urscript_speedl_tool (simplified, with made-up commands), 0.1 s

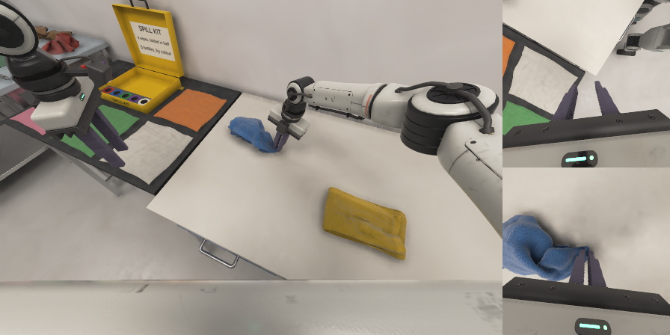R 104 533 481, -12 99 10, 77 16 -62, 7. L -321 338 281, 0 100 0, 24 0 -97, 42. Base. Head 0 54. Camera 1351, 0 81 58, 100 0 0

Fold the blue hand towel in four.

right: speedl(in_tool([-0.030, -0.042, -0.181, 0.14, 0.02, 0.00]), a=5)
right: rq_move(243)
left: speedl(in_tool([0.000, 0.000, 0.000, 0.00, 0.00, 0.00]), a=5)
left: rq_move(172)
set_base([0.000, 0.000, 0.00])
set_head([0.00, 0.00])
